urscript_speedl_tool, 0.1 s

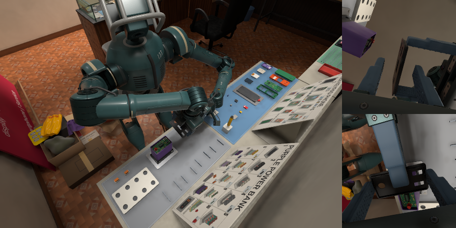R 44 597 400, -16 97 19, 64 25 -73, 82. L 58 613 412, -74 1 -67, 16 -97 -18, 46. Base. Camera 778, 0 79 61, 100 0 0

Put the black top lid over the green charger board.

speedl(in_tool([0.000, 0.000, 0.000, 0.00, 0.00, 0.00]), a=5) # right
rq_move(83) # right
speedl(in_tool([0.001, 0.003, 0.002, 0.00, 0.00, 0.00]), a=5) # left
rq_move(149) # left
set_base([0.000, 0.000, 0.00])
